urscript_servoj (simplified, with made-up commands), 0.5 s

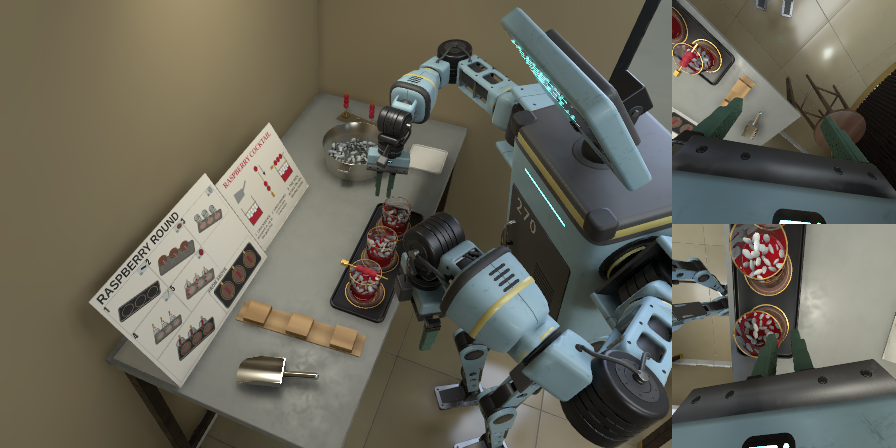R joints 100 83 -96 130 -92 71 -26, 345 -334 1002, 12 21 -97, 95 -31 5, 20. L joints 124 39 -92 102 109 -97 63, 439 177 1188, 0 0 -100, 1 100 0, 110. Torso joints 500. Base. Camera 688 632 1970, -14 -66 -74, -98 20 1
right: servoj([1.7504, 1.4512, -1.6730, 2.2635, -1.6001, 1.2394, -0.4595])
right: rq_move(210)
left: servoj([2.1649, 0.6770, -1.6139, 1.7732, 1.9037, -1.6982, 1.1056])
left: rq_move(1)
set_torso([0.500])
set_base([0.000, 0.000, 0.0000])

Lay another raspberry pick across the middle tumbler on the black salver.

right: servoj([1.7828, 1.7414, -1.7392, 2.2188, -1.4790, 1.0063, -0.5343])
set_base([0.000, 0.000, -0.0001])
